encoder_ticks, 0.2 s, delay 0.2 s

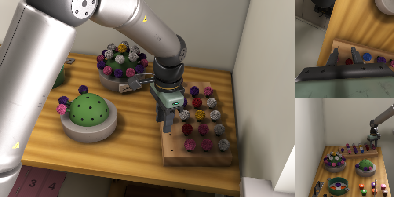R joints 39 29 7 104 -7 49 -148, 453 -280 122, -4 -1 -100, 87 50 -4, 38. Torso joints 536. Camera -218 -307 736, 78 9 -62, 14 -99 4
2491,2375,2130,3233,1968,2608,368,38,536

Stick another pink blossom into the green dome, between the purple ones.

2603,2489,2141,3063,2030,2746,262,38,536
